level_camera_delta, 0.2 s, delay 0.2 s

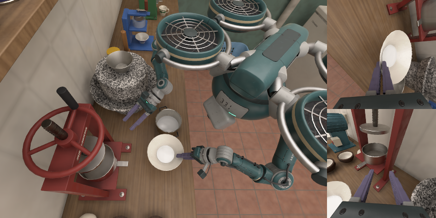R -121 642 309, -67 50 -55, -63 0 78, 45. L 119 759 195, -62 77 17, -71 -64 30, 4. Camera 882, 5 85 52, 100 -5 0

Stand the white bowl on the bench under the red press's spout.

R500500500 L439523480500464501496
